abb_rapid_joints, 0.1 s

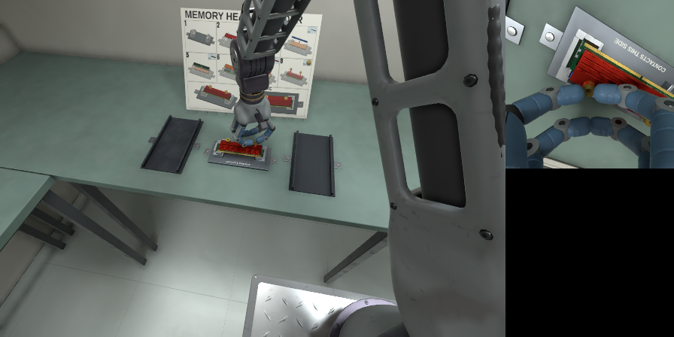R joints -32 38 106 0 36 -89, 736 286 40, 0 0 -100, -51 86 0, 8, tips 19 -12 131, 18 12 131, -18 6 129, -18 -6 130. Torso joints 435. Camera 272 203 546, 58 10 -81, 17 -98 0
MoveAbsJ [-31.5,38.4,105.7,0.1,36.2,-89.2], vmax, fine, tool0;
g_MoveTo 7.9;
Set_thumb [18.6,-12.2,130.9];
Set_index [18.4,11.7,131.0];
Set_middle [-18.4,6.1,129.3];
Set_ring [-18.4,-5.7,129.5];
Set_torso [435.3];

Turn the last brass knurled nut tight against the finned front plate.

MoveAbsJ [-30.6,38.2,106.1,0.3,36.0,-60.8], vmax, fine, tool0;
g_MoveTo 0.0;
Set_thumb [18.6,-6.3,127.7];
Set_index [18.4,1.7,125.0];
Set_middle [-18.4,-0.8,125.4];
Set_ring [-18.4,0.5,126.2];
